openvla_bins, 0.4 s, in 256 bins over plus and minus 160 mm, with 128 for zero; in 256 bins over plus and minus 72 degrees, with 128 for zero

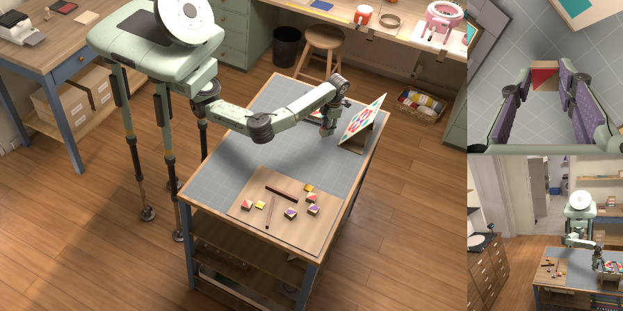R 405 -119 1945, -3 66 75, 29 72 -63, 35. Base. Camera 1455, 2 -66 -75

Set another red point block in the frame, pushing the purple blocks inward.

163 73 178 130 92 87 65 128 128 128
